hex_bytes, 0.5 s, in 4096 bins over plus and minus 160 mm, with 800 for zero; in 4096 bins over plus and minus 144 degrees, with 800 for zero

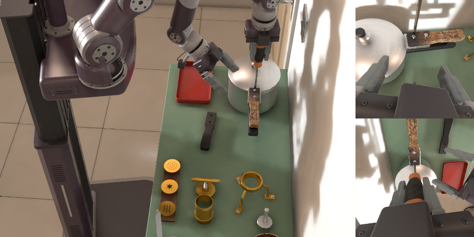R 217 1234 1298, -1 100 0, -100 -1 -3, 30. L 132 1357 1321, 68 67 -29, -39 1 -92, 94. Base. Camera 1534, -2 76 65, 100 2 0

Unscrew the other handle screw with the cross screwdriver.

80A7F7860805800A05C75800800800800800800000800800800
